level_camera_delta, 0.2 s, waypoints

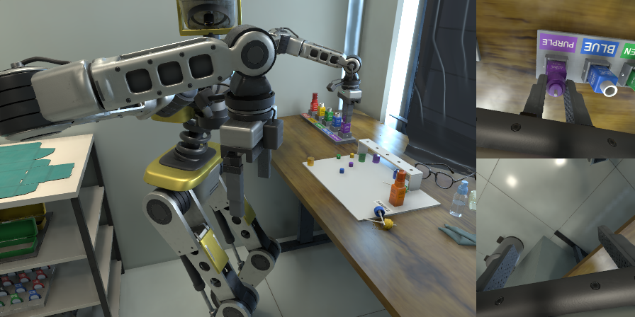R 12 282 471, 0 100 0, 38 0 92, 110. L 413 473 1306, 0 100 0, -12 0 99, 24. Base. Camera 569, -2 44 90, 100 3 0

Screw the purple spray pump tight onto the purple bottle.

R500500500 L500501499500500500496 B500500500
